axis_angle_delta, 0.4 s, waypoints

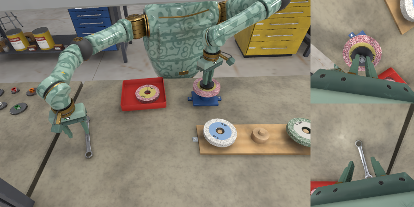R 542 -554 111, -1 0 -100, 7 -100 0, 50. L 407 19 119, 1 0 -100, 39 -92 0, 18. Base. Camera 1037 -335 678, -70 12 -71, 22 97 -6

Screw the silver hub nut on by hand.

right position: 0.0 0.0 0.0
left position: 0.1 0.1 0.0; rotation: 0.00 0.00 -1.00 7.0; gripper: 0.0
base: 0.0 0.0 0.0
